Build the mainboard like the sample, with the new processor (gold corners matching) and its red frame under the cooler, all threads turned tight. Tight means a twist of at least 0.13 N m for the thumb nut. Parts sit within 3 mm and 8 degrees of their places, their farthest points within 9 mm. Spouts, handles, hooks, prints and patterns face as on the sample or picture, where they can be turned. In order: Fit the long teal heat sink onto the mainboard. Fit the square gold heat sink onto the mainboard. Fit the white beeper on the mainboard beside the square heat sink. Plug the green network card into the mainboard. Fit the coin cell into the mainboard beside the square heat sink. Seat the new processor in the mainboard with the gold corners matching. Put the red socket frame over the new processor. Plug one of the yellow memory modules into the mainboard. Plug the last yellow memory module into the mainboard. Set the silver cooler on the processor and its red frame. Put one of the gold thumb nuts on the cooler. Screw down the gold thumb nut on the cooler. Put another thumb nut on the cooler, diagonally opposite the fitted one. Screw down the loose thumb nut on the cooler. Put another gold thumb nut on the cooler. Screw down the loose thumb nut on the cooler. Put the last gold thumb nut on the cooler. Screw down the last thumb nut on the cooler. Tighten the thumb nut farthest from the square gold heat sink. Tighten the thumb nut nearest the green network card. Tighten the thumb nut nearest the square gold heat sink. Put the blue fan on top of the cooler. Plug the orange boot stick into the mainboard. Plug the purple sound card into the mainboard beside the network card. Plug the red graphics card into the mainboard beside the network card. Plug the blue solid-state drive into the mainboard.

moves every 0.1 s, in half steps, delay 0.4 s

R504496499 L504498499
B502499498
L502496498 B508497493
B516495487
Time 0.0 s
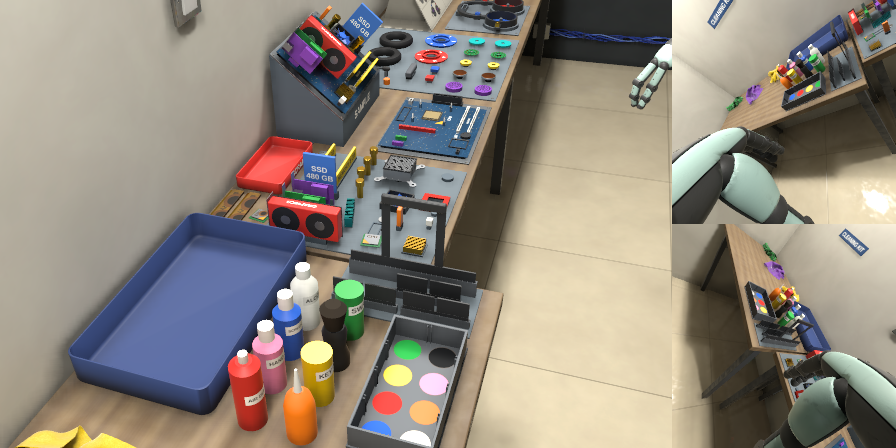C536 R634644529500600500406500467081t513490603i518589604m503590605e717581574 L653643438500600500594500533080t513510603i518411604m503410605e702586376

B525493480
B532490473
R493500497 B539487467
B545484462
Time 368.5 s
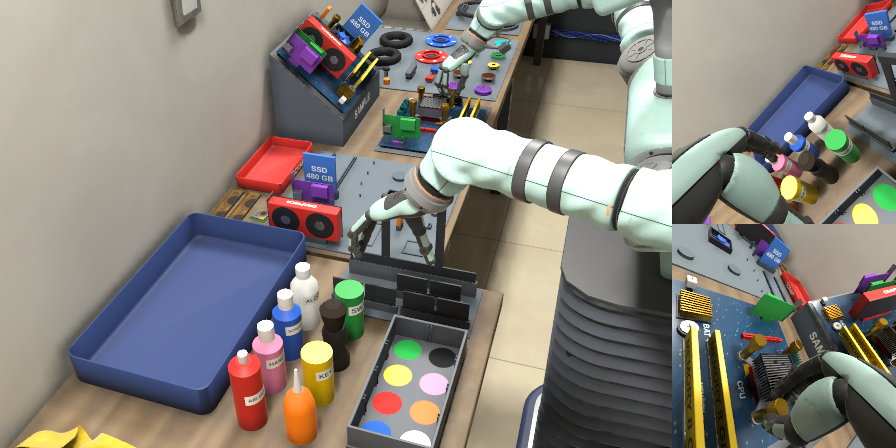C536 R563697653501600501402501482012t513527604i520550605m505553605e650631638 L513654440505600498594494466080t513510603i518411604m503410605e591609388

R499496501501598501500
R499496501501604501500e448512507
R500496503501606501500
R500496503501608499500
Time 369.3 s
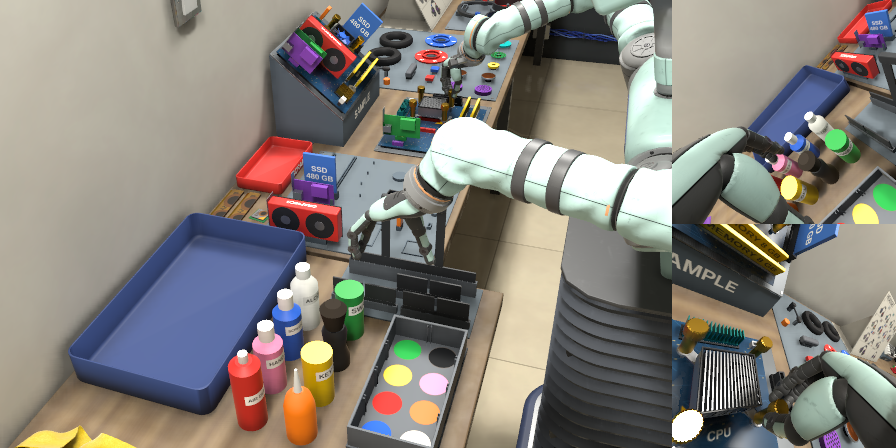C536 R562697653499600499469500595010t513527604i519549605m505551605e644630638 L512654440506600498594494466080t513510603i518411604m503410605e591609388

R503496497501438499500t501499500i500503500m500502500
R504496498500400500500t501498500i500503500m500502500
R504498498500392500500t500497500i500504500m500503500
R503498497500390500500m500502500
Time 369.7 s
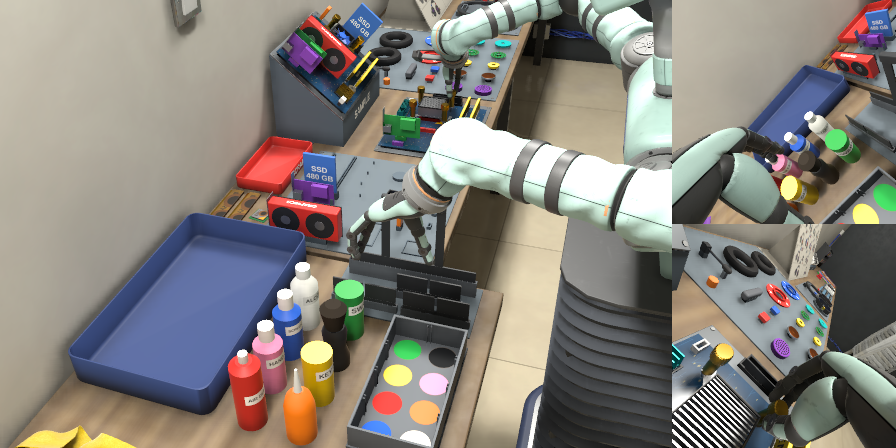C536 R562697654500600500536500593013t512526604i520549605m504553605e627634637 L512655440506600498594494466080t513510603i518411604m503410605e591609388

R503498497500392500500i500504500
R501498499499396499500m500501500
R504498498499398499500m501501500
R506496500499406501500t500499500
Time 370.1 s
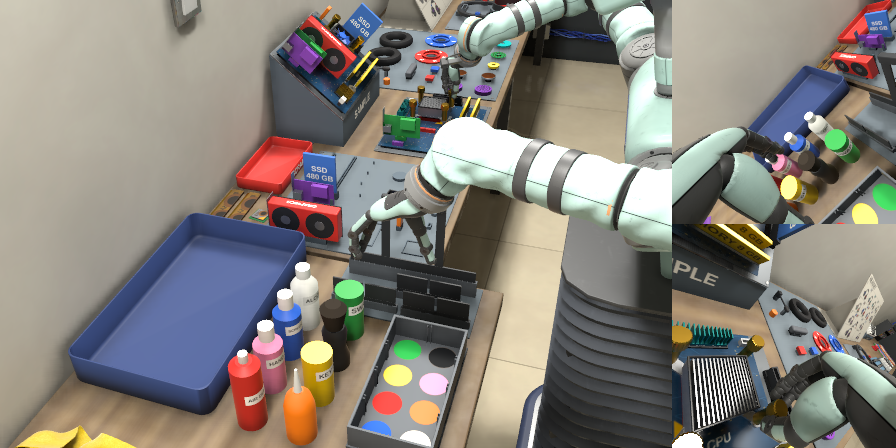C536 R562697653500600500465500594019t513523604i520553605m504555605e640633638 L513654440505600498594494466080t513510603i518411604m503410605e591609388

R503494503497414503500
R502496504499414501500t500504500i500497500m500497500
R501496501499410501500i500496500m500496500e473514506
R501496499499404501500m500496500
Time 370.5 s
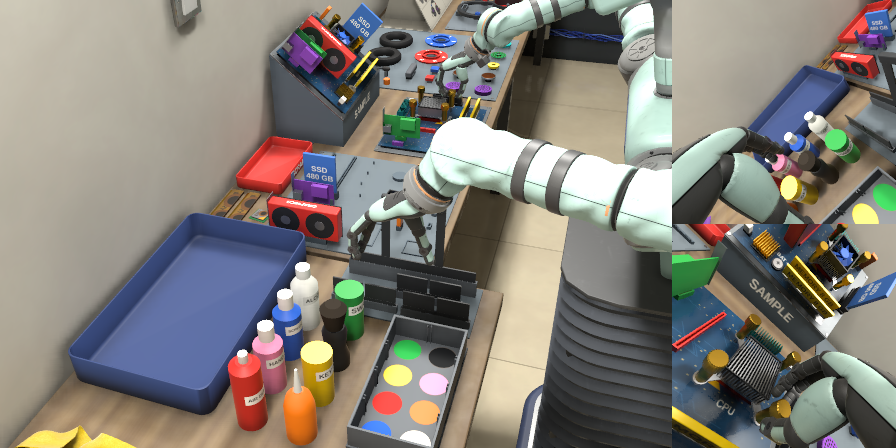C536 R563698652502600501409501542022t513522604i520556605m505557605e652629637 L512654440506600498594494466080t513510603i518411604m503410605e591609388

R499494499500398503500t500504500i500496500m500496500
R501496499500400503500t500499500i500496500m500496500
R503496497499436501500i500496500m500501500
Rt499501500i500499500m500499500
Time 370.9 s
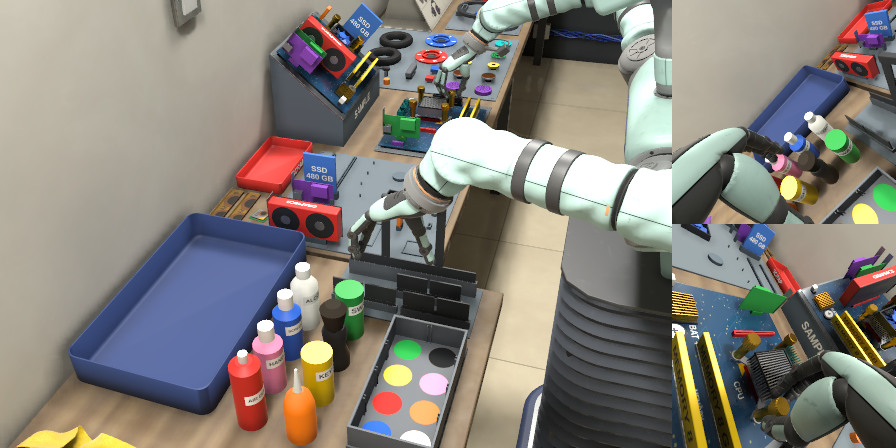C536 R563698653501600500403501477016t513525604i520554605m505554605e651630637 L512654440506600498594494466080t513510603i518411604m503410605e591609388

Rt500508498i500499499m500498499
Rt501513496i499497498m500494498
R501498499500500500500t501510497m500496498
Rt501510497i499496499m500495498
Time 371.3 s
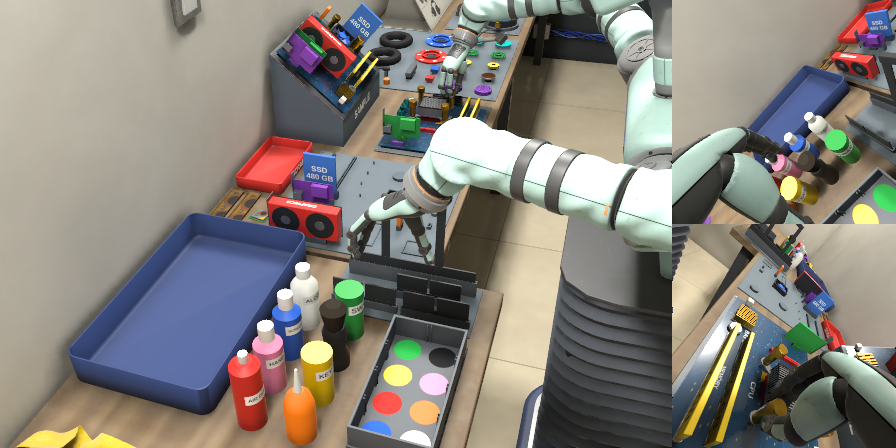C536 R563697653499600500431499428015t513524605i520550605m505552605e640637639 L512654441506600498594494466080t513510603i518411604m503410605e591609388

R500496497500524500500t501511497
R500496497501568499500m499495498
R501498499501596499500t501513496m499495498
R501498499501600501500i500496499m499494498
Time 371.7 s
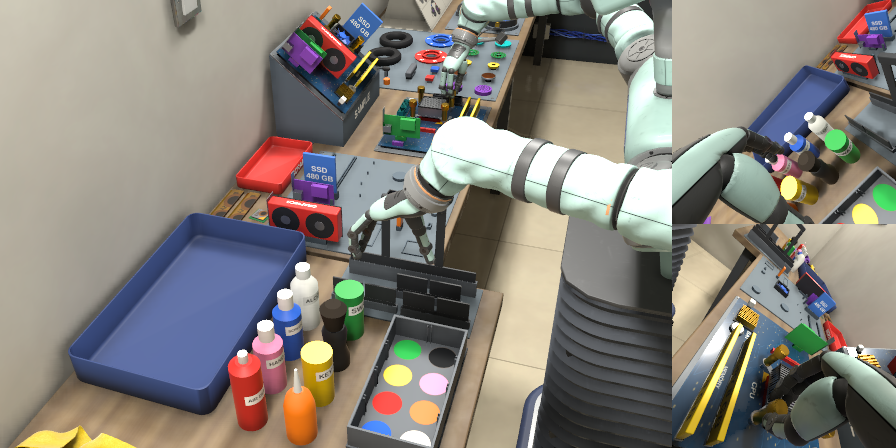C536 R563697653499600500431499428012t513526604i519550604m506551605e640637639 L513654441506600498594494466080t513510603i518411604m503410605e591609388

R500498500501596501500t502515495i499494498m500493497
R499498499499590501500m500492497
R499498499499584501500
R500498500500586500500
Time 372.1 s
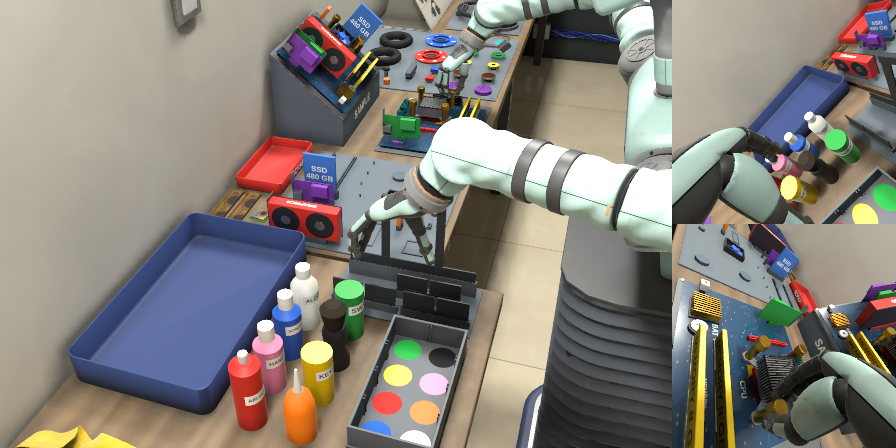C536 R563697653501600501404501473011t513527604i519550605m505552605e648632638 L513654440506600498594494466080t513510603i518411604m503410605e591609388

R499496501501594501500
R500496503501602501500
R500496503503606500500t506515495m500491496e440516508
R500496503501608499500
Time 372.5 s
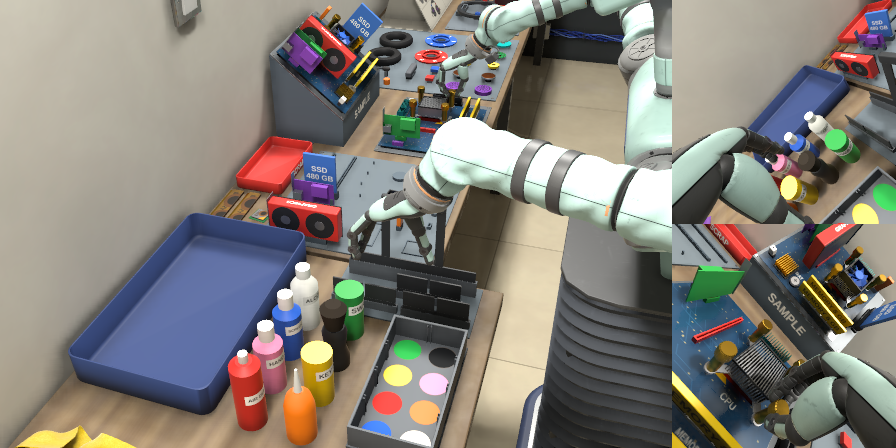C536 R563698653501600500408501538010t511528604i519549605m505552605e653628637 L512654440506600498594494466080t513510603i518411604m503410605e591609388

R502496504501610499500
R504498504501610499500t503508498i500498499m499495498
R504498504501608499500t499500500i500501500m499500500e407506487
R504496501501582499500t499499500i500502500m499501500
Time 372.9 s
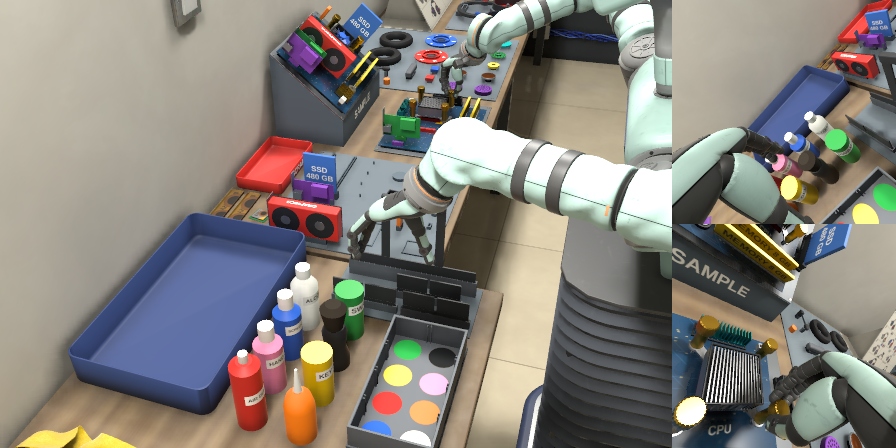C536 R562697653500600499460500592010t509527604i519548604m506552605e646630638 L512654440506600498594494466080t513510603i518411604m503410605e591609388

R504494501501540499500t500499500i500502500m500502500
Rt501498500i500502500m500502500
Rt501498500i500503500m500503500
R501498499t501497500i500504501m500503500
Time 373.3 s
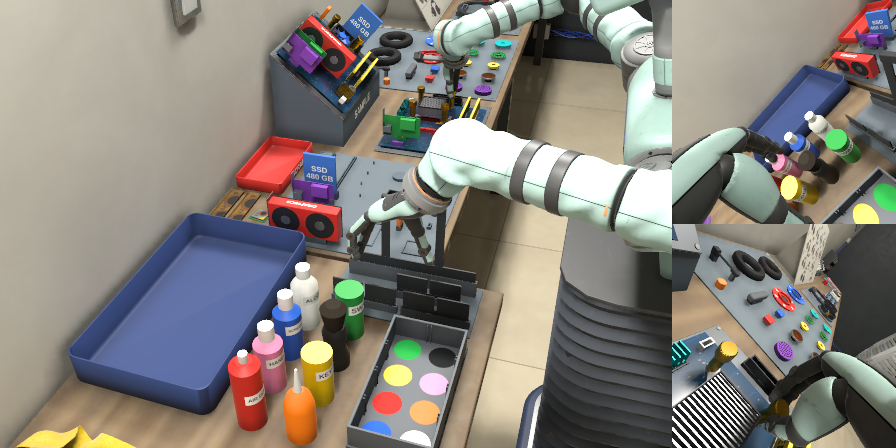C536 R562697654500600500537500593012t509526604i520549604m506553606e628633637 L512655440506600498594494466080t513510603i518411604m503410605e591609388

Ri500503500
R501498499500480500500t501498500i500504501m500502500
R501496499500444500500t502499500i500504500
R503496497500420500500t502499500
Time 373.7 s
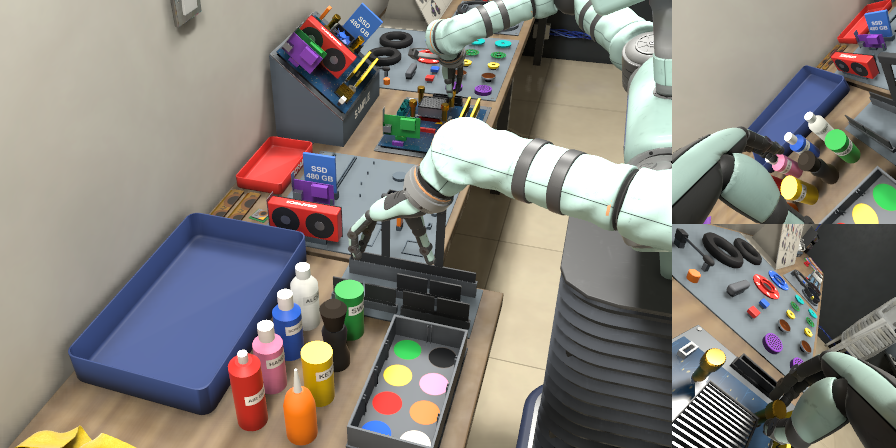C536 R563697654500600500546500589018t509523604i520552604m505556606e623633636 L513654440505600498594494466080t513510603i518411604m503410605e591609388

R503496497500412500500t502499500i500502500
R501496499499410501500
R501498499499408501500
R501498499499408501500t501500500
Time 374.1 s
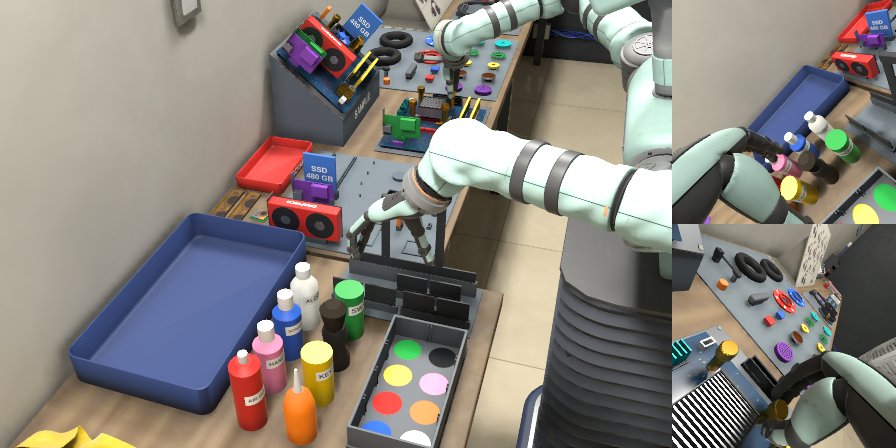C536 R562697653501600500520500598023t511521604i520556605m506558606e628633637 L512655440506600498594494466080t513510603i518411604m503410605e591609388

R503496497499410501500
R503496497499410501500
R504498498499410501500
R503496500506432500500
